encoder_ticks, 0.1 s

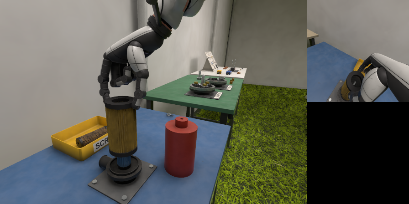R joints 12 6 107 19 41 -36, 654 -25 252, 1 22 -98, 100 -3 0, 50, tips 22 19 176, 21 115 178, 9 64 89, -14 60 80, -31 59 73. Torso joints 466. Camera 393 319 383, 41 -86 -31, -90 -43 0
2185,2112,3267,2260,2511,1641,50,22,19,176,21,115,178,9,64,89,-14,60,80,-31,59,73,466

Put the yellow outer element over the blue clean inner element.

2185,2131,3302,2321,2453,1605,34,22,37,174,23,97,176,9,64,89,-14,60,79,-30,59,73,466
